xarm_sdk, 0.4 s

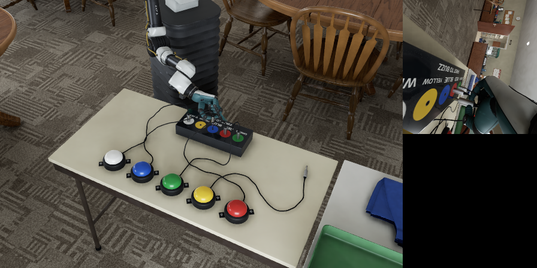R 648 -236 118, 84 -20 -50, 25 97 2, 3, tips 17 33 107, 18 58 108, 6 45 63, -10 43 56, -22 42 51. Base. Camera 1786 -992 1315, -62 38 -68, 52 85 0
arm.set_servo_cartesian([648.4, -235.7, 118.1, 177.8, 59.7, 163.8])
arm.set_gripper_position(28)
arm.move_thumb(17.4, 33.4, 106.7)
arm.move_index(18.3, 57.8, 108.4)
arm.move_middle(6.2, 45.2, 62.7)
arm.move_ring(-10.5, 42.6, 55.9)
arm.move_little(-21.8, 41.5, 50.7)
base.move(0.0, 0.0, 0.0)

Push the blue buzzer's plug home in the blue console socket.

arm.set_servo_cartesian([647.0, -234.5, 113.1, 176.8, 57.7, 163.0])
arm.set_gripper_position(0)
arm.move_thumb(17.5, 39.1, 103.8)
arm.move_index(19.3, 52.6, 106.0)
arm.move_middle(6.2, 44.8, 63.0)
arm.move_ring(-10.7, 42.8, 55.5)
arm.move_little(-21.2, 41.0, 51.0)
